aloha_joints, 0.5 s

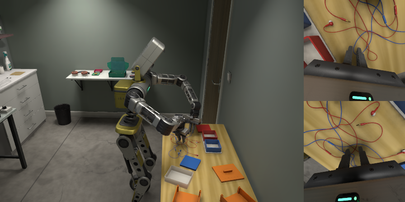R joints 75 38 -105 115 62 -60 24, 371 -76 842, 13 23 -97, 87 -50 0, 26. L joints 83 24 -110 87 95 -60 -58, 437 60 841, -10 -18 -98, -89 46 0, 13. Torso joints 447. Base. Camera 423 -1506 1801, -17 89 -41, 98 18 -1
[1.445, 0.427, -1.913, 1.514, 1.664, -1.056, -1.013, 0.12, 1.310, 0.667, -1.837, 2.007, 1.083, -1.040, 0.421, 0.24, 0.447, 0.000, 0.000, 0.000]

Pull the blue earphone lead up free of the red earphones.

[1.385, 0.403, -1.923, 1.457, 1.634, -1.019, -1.034, 0.12, 1.251, 0.649, -1.857, 1.954, 1.024, -0.996, 0.417, 0.24, 0.447, 0.000, 0.000, 0.000]
